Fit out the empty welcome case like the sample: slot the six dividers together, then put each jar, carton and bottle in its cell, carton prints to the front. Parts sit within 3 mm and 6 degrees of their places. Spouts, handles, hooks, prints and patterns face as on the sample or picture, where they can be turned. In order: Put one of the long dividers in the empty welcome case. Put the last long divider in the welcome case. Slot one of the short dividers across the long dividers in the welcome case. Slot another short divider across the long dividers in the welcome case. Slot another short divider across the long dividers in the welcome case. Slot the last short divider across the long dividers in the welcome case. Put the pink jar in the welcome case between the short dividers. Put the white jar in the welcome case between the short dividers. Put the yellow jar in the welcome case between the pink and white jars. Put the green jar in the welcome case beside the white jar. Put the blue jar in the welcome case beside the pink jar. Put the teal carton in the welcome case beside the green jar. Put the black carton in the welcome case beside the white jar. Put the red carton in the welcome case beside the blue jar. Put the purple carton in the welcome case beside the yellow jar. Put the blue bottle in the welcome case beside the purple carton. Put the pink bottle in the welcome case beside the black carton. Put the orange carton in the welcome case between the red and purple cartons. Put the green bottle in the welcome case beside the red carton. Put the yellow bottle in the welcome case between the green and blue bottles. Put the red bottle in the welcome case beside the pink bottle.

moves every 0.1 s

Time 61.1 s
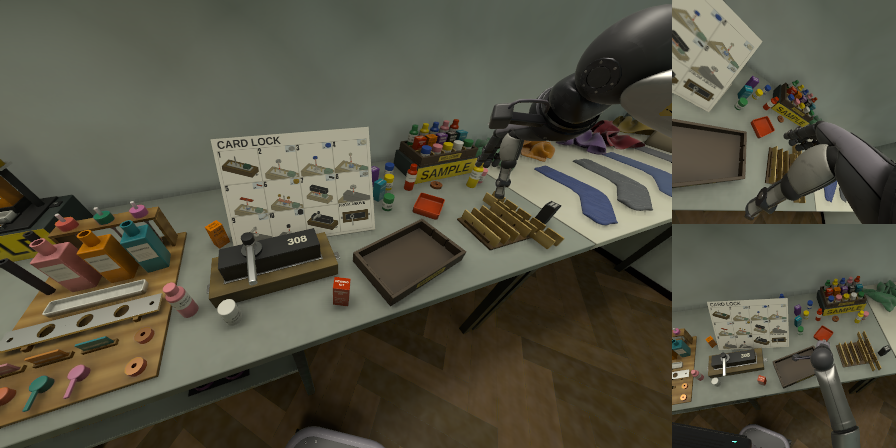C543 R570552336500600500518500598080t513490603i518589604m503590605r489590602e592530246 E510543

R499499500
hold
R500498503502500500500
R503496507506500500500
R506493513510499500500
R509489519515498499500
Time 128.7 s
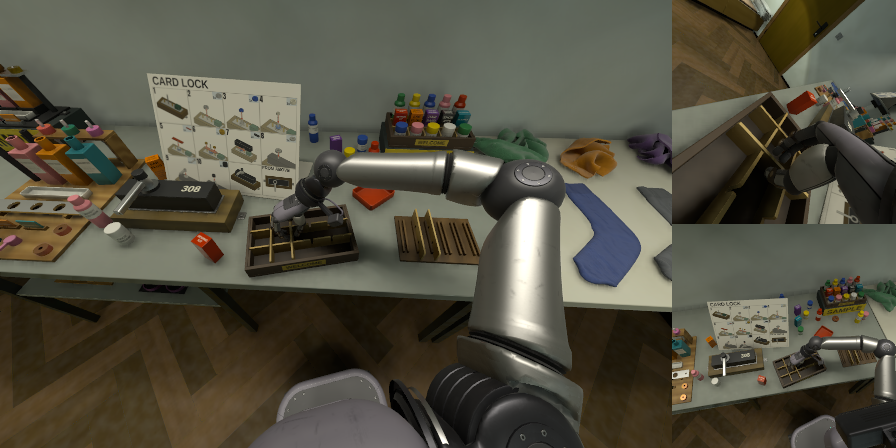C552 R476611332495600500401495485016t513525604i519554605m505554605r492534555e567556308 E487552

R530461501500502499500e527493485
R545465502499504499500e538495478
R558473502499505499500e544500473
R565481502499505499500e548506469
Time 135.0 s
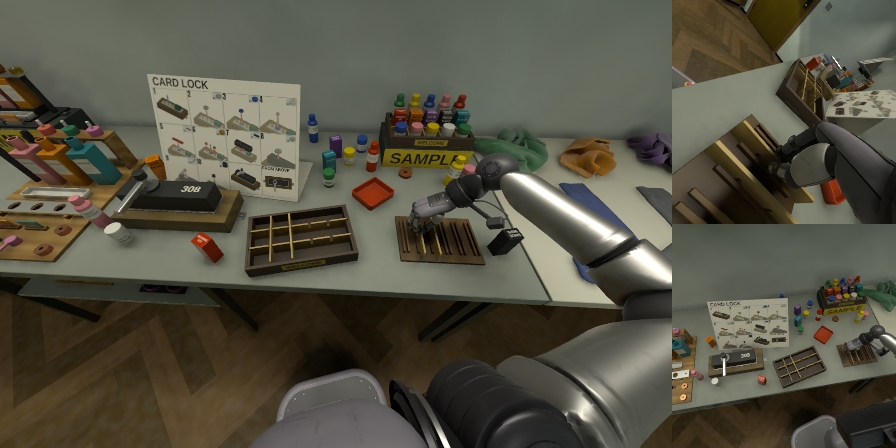C552 R555614335500600500400500506000t513533604i518543605m505543604r492532549e606572269 E487552

R498483499
R493475500
R485472500500499500500
R467474499500497500500
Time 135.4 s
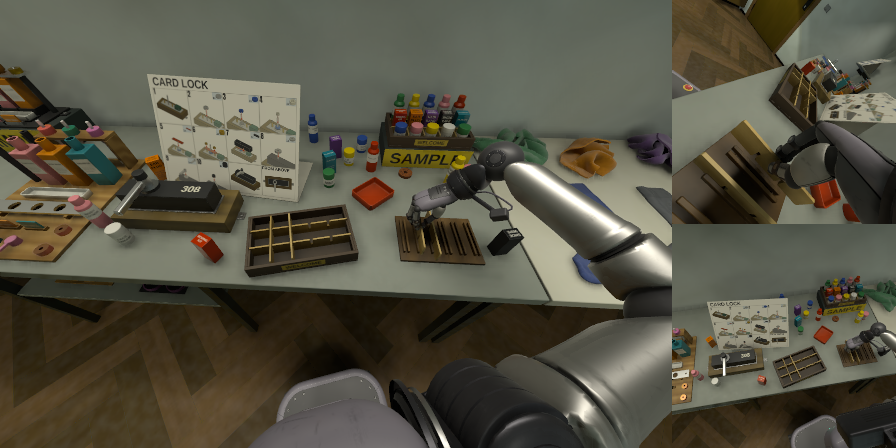C552 R553607335500600500400500505000t513533604i518543605m505543604r492532549e606571270 E487552

R450477499500495500500
R437482498500494500500e484481530
R430486498500493500500e479479535
R427489498500493500500e475479537
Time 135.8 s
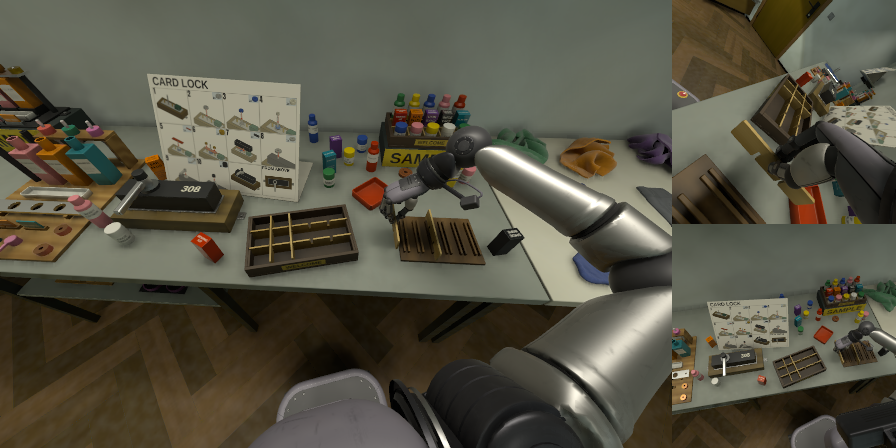C552 R534601335500600500400500499000t513533604i518543605m505543604r492532549e602565278 E487552

R426491498500493500500
R425492497500493500500
R425493497500493501500
R426495497500492501500
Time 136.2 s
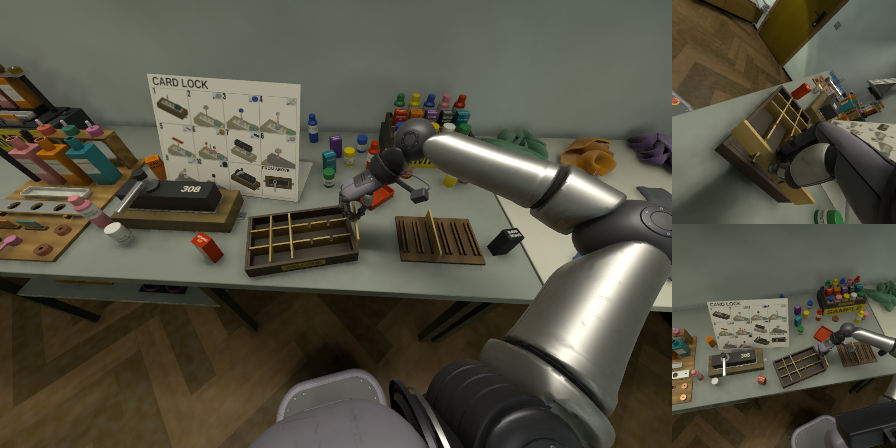C552 R511599335501600499400501491000t513533604i518543605m505543604r492532549e592557290 E487552

R427498498500493501500
R433504498500493501500
R442509498500495501500e459496527
R461513498501496500500
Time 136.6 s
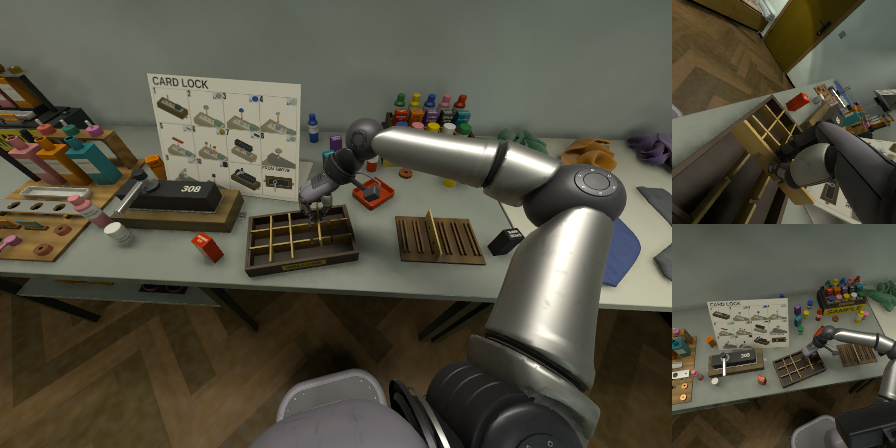C552 R491600334500600499401500484000t513533604i518543605m505543604r492532549e577552301 E487552

R478513498
R491509498
hold
R499502499
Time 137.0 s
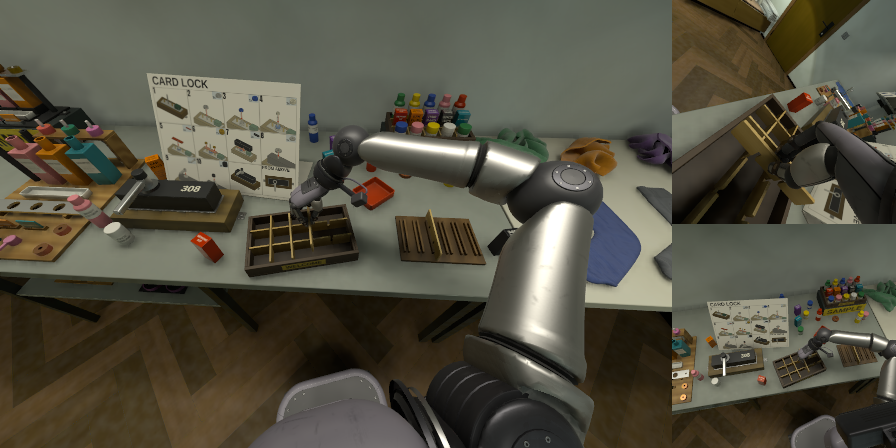C552 R487603334500600500402500483000t513533604i518543605m505543604r492532549e573553304 E487552

hold
hold
hold
R499500499500500501500
R499501499499499502500
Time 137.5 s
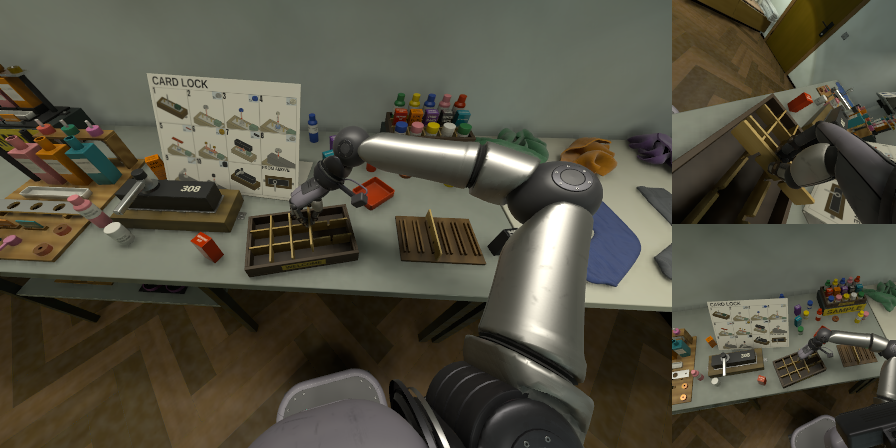C552 R487603334500600500402500483000t513533604i518543605m505543604r492532549e573553304 E487552

R499503499498498503500
R499505499498497503500
R499507499498498502500
R500507499
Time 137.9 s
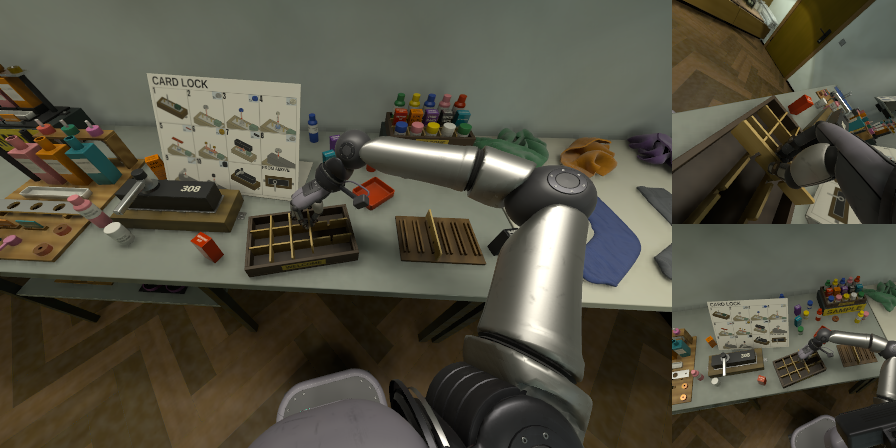C552 R487605334497600498402497480000t513533604i518543605m505543604r492532549e574555304 E487552

R500507499499499501500
R500507499
R499507499
R499507499
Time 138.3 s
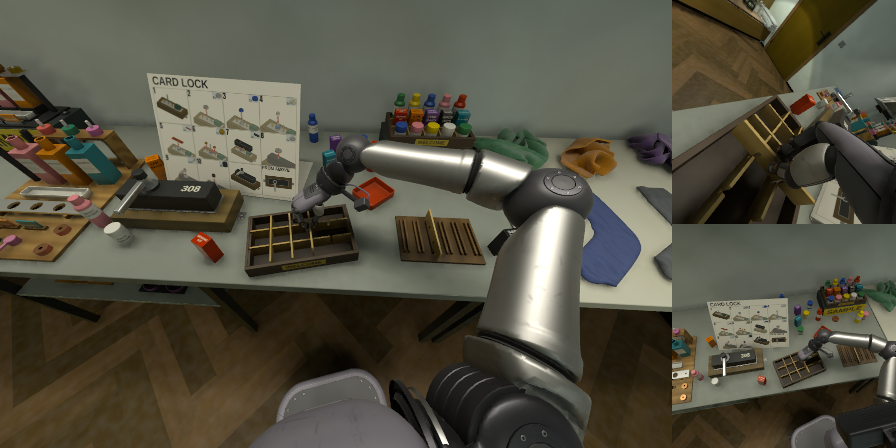C552 R487607334496600497402496479000t513533604i518544605m505543604r492532549e574557304 E487552

R499507499
hold
hold
hold
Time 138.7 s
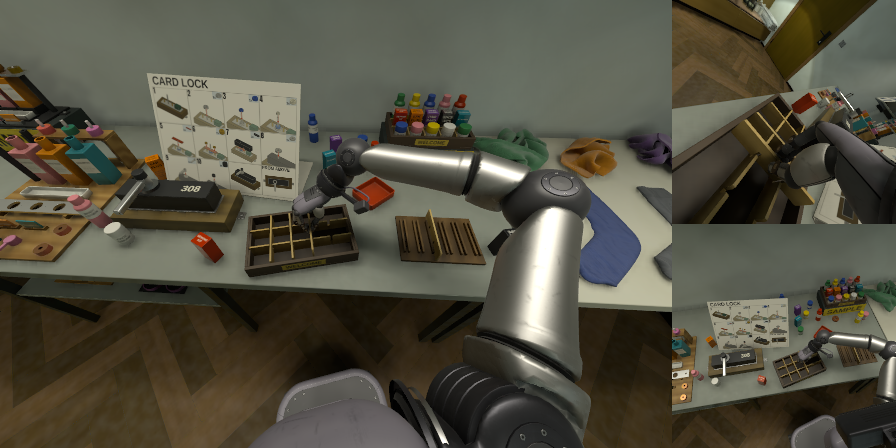C552 R487609334496600497402496479000t513533604i518544605m505543604r492532549e574557305 E487552

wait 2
R499500499
R499502499501499499500
R499504499
R499505499
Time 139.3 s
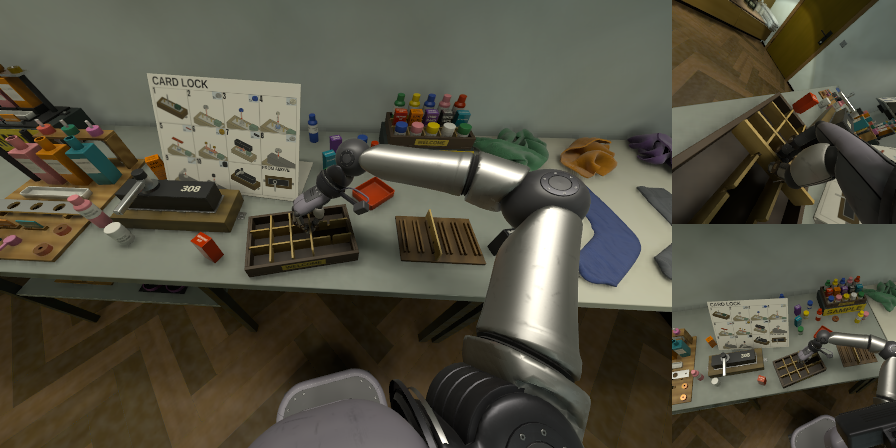C552 R487609334497600497402496479000t513533604i518544605m505543604r492532549e574557305 E487552

R499506499
R499506500
R499507500
R499508500
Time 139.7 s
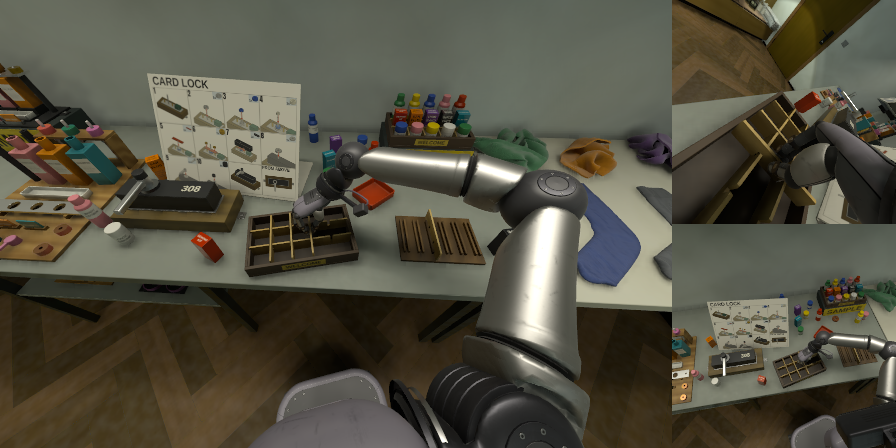C552 R487611334497600498402497479000t513533604i518544605m505543604r492532549e573558305 E487552

R499508500
R499507499
R499507499
R499507499
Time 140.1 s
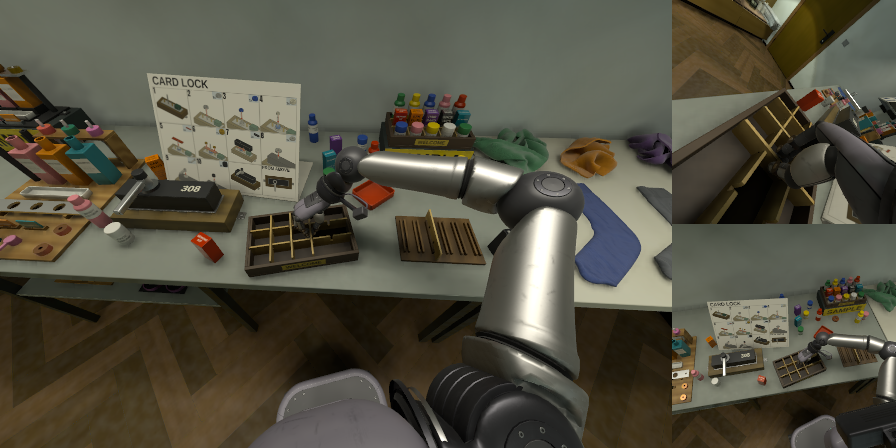C552 R487614334497600498402497479000t513533604i518544605m505543604r492532549e573559305 E487552

hold
R500504499
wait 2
Rt501514495i499492497m499494497
Rt500499500i500499500m500499500
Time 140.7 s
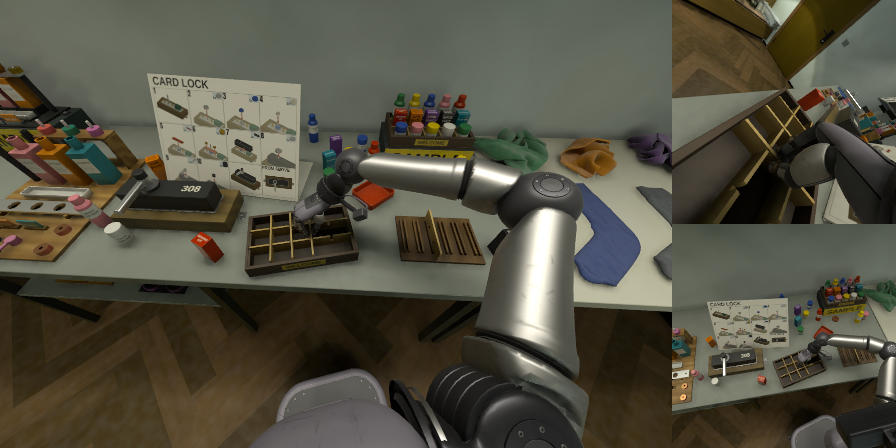C552 R487614334497600498402496479000t513532604i518544606m505543604r492532549e573559305 E487552

Rt500498500i500501500m500501500
Rt500498500i500503500m500503500
Rt500497500i500504500m500504500
Rt500495500i500510501m500506500r500500502
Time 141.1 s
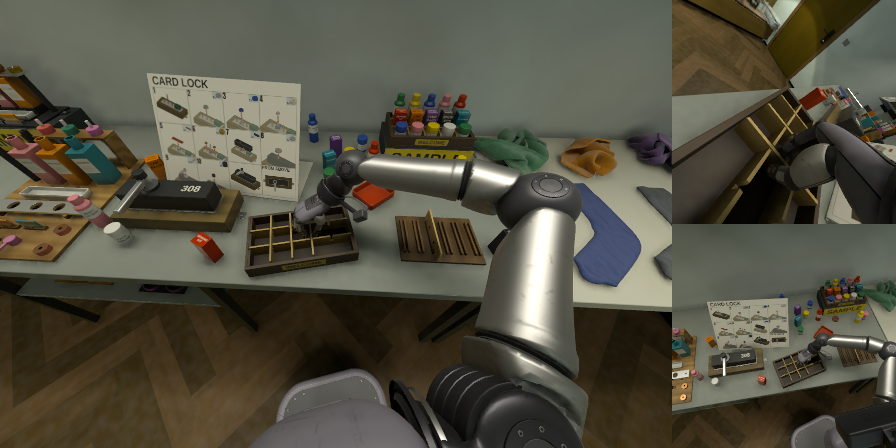C552 R488615334497600498402497479006t513529604i518548606m505547604r492532549e573559305 E487552

Rt500497500i501506499r500501504
Ri501503499m500504500
Ri501500499m500502501r500501504
Ri501500500r500501503
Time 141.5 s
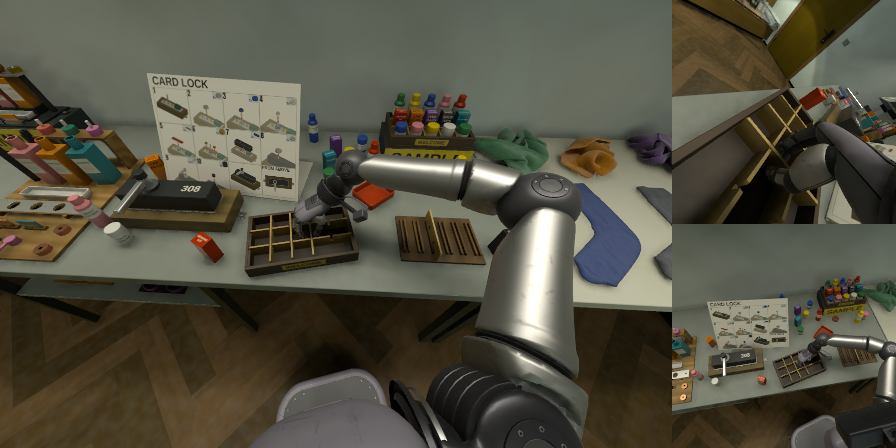C552 R488615334497600498402497479013t513526604i519552605m505552605r492533554e573559305 E487552

R499495500
R499487500
R504477499
R513467499
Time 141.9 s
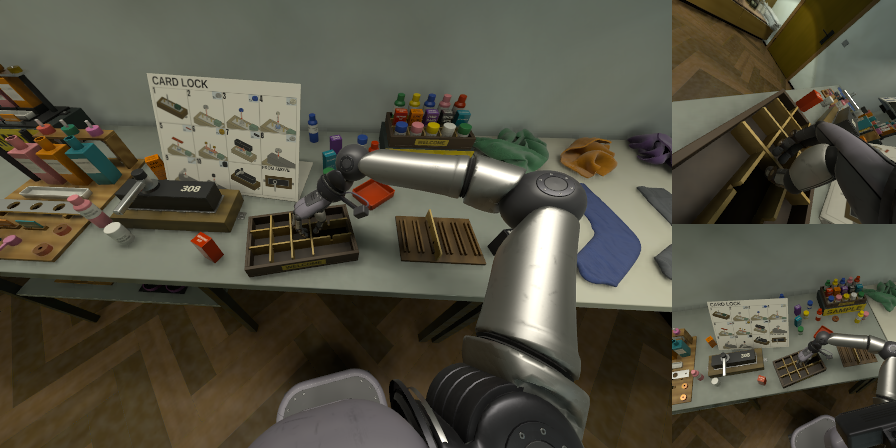C552 R488611334497600498402497479013t513526604i520552605m505552605r492534555e574558305 E487552

R528463499e522494485
R543466500
R555473500
R562481501
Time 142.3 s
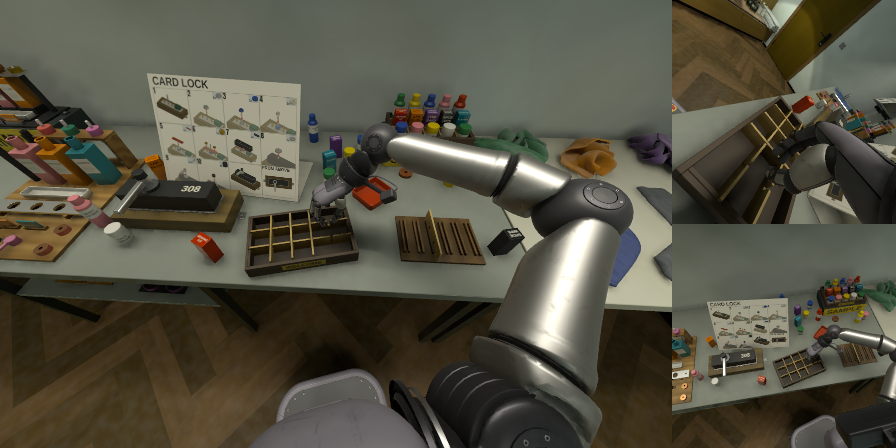C552 R501601334497600498402496479013t513526604i520552605m505552605r492534555e582557299 E487552

R562488500
R556493500
R545497499
R531498499
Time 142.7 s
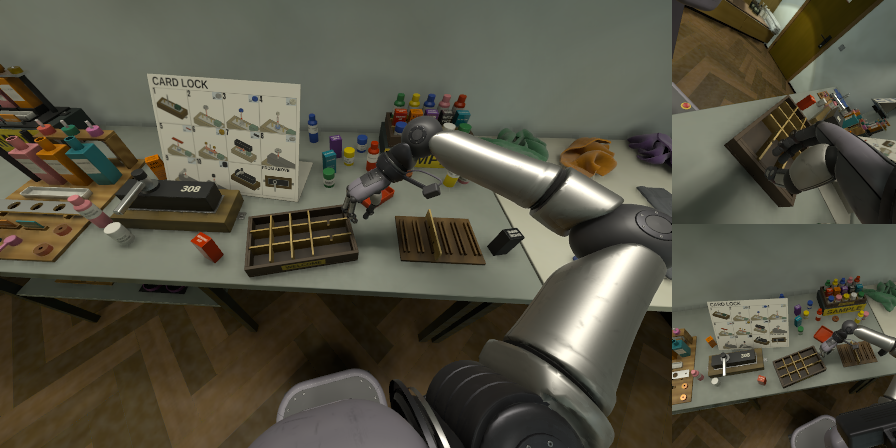C552 R518599334497600498402496479013t513526604i520552605m505552605r492534555e592559290 E487552

R518499499
R509499500
hold
R501499500500500500500
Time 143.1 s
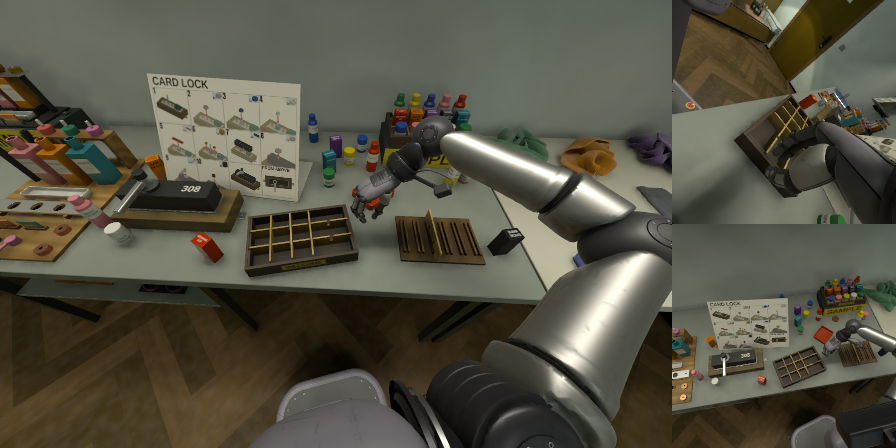C552 R522599334497600498402497479013t513526604i520552605m505552605r492534555e594560288 E487552

hold
hold
B500499500
B497492500
R499500499 B493481500
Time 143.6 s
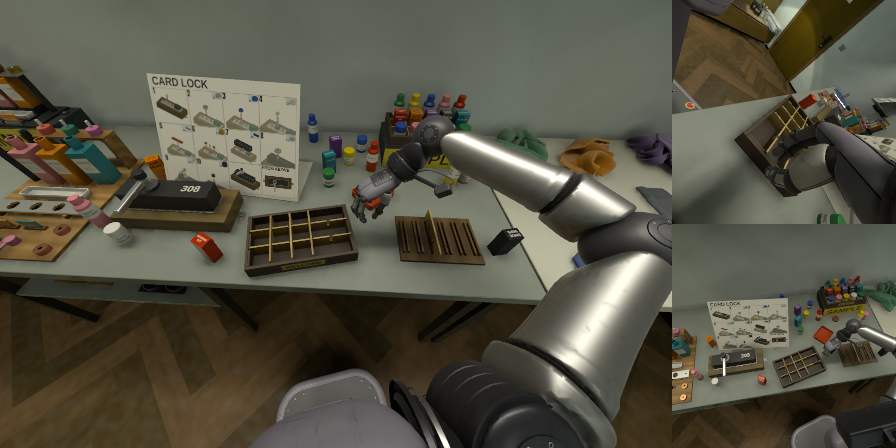C552 R522599334497600498402497479013t513526604i520552605m505552605r492534555e595560288 E487552

B490473499
B492476499
B496488500
hold
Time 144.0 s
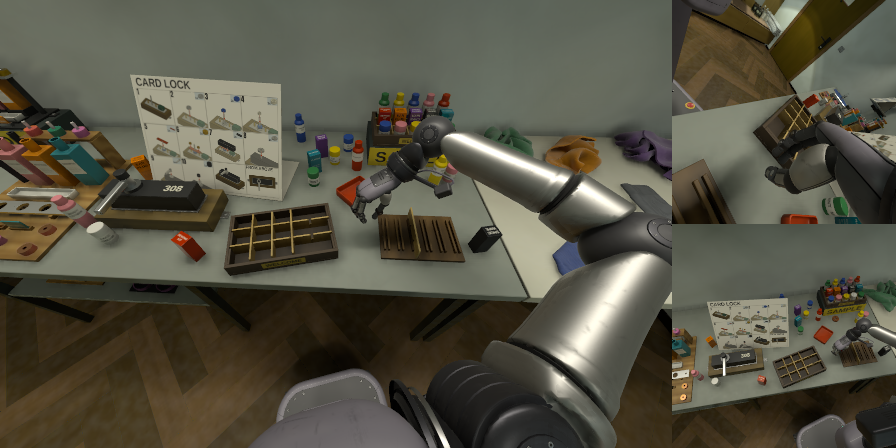C552 R521599334496600498402496479013t513526604i520552605m505552605r492534555e592560288 E487552

hold
hold
hold
hold
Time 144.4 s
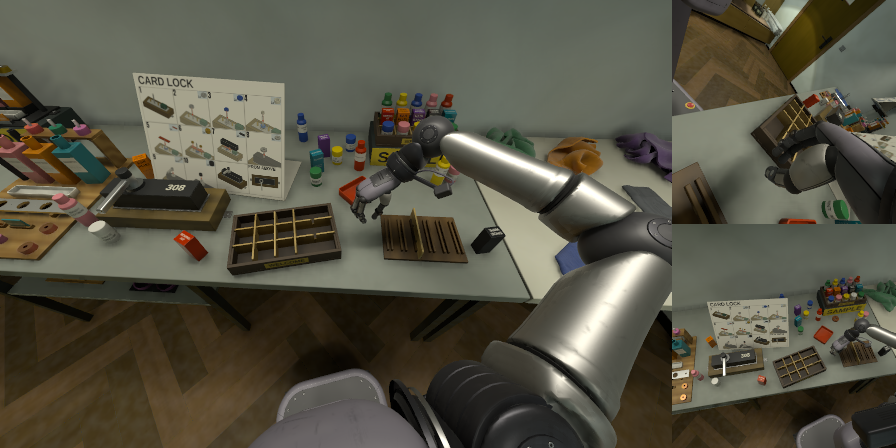C552 R522599334497600498402496479013t513526604i520552605m505552605r492534555e594560288 E487552

hold
R500499499t500499500i500501500m500502500
R509499500500502500500
R520499501501505499500
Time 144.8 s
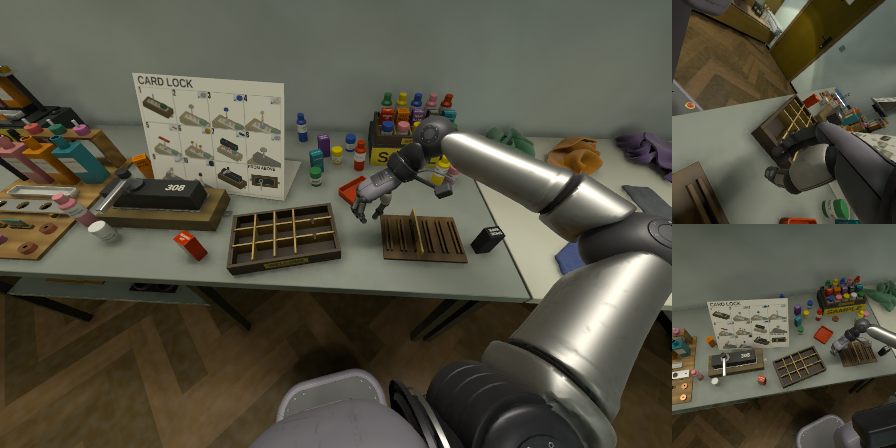C552 R522599334497600498402496479014t513526604i520553605m505553605r492534555e595560288 E487552

R535499502501509499500
R548499502501513498500
R558501502501515498500
R561503503501516498500
